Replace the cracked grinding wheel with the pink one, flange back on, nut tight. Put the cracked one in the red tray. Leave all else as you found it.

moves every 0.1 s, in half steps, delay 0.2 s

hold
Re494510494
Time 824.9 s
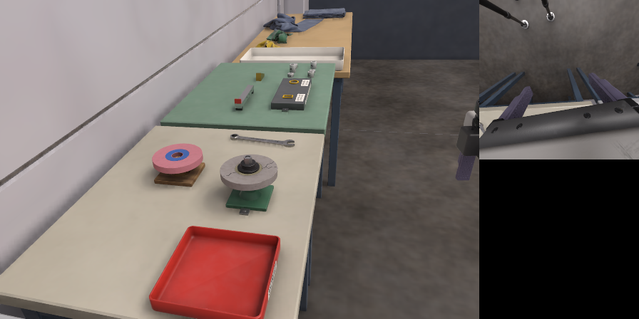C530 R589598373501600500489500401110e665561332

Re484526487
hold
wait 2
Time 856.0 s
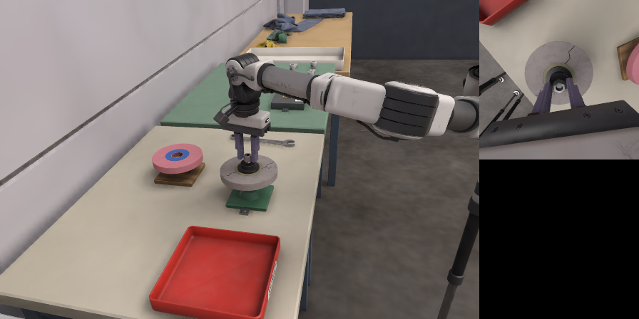C530 R497623460500600500418500557029e565569401

R500500500500626500500
R500500500498626499500
R500500500497626501500
R500500500499626502500
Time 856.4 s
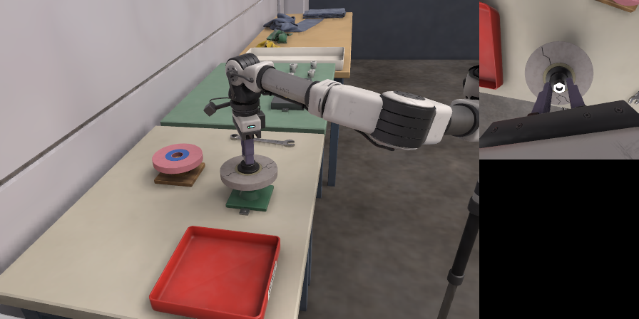C530 R497623460500600500501500600029e564574400

R500500500500626500500e495526497
R500500500500626500500
R500502500497626501500
R500500500497626501500
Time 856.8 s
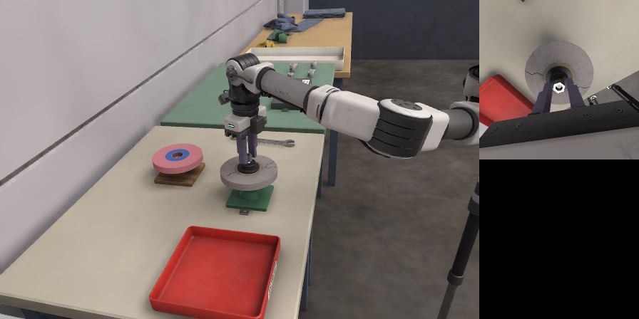C530 R497623460500600500577500563029e563579400

R500500500497626501500
R500500500500624500500
R500500500500624500500
R500500500499626502500
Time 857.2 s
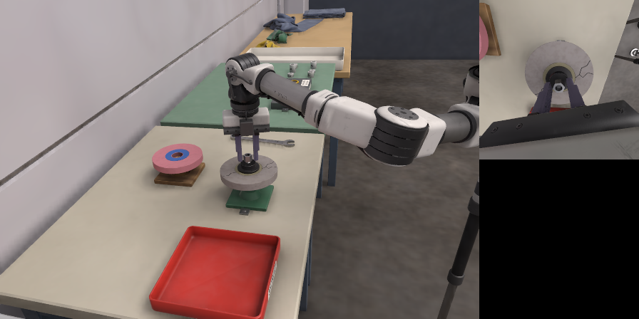C530 R497623460500600499600500492029e562580400

R500500500497626501500e502490501
R500500500497626501500
R500500500497626501500
R500500500500600500471
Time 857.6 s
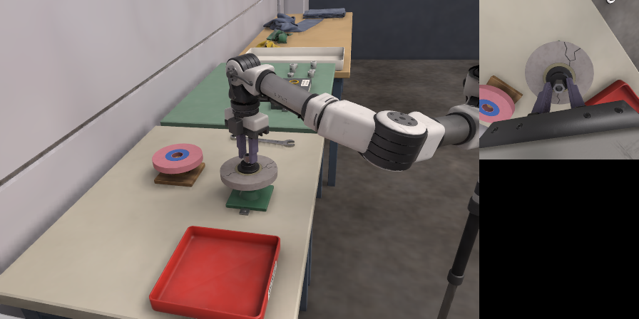C530 R497623460500600500558500419029e562582400

R500500500500552500500
R500500500500516500500
hold
hold
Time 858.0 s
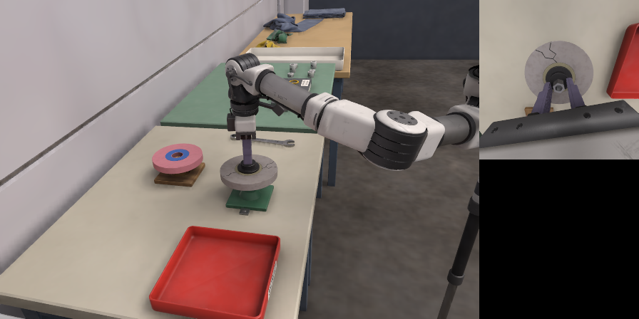C530 R497623460500600500496500400027e562582400

hold
R501500498500474500500
R500500500500432500500
R500500500501398498500
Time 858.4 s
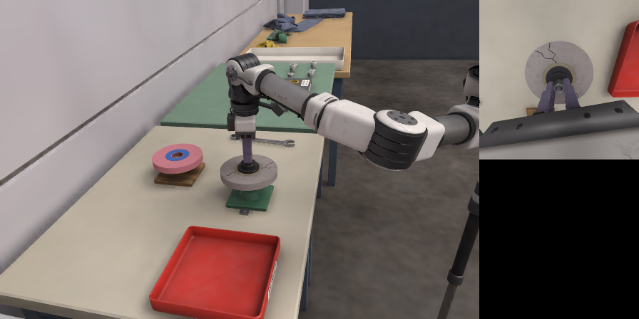C530 R497623460499600500500500400018e562582400

R500500500501384498500
R500500500503382499500
R501500498503382499500
R501500498503382499500
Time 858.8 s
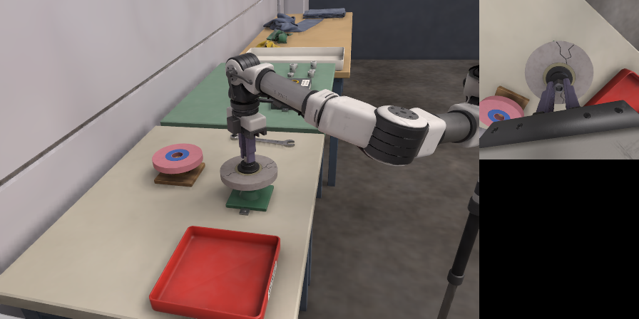C530 R497623460500600499560500420018e562580400

R501500498503382499500
R500500500503382499500
R500500500503382499500
R501500498502382501500
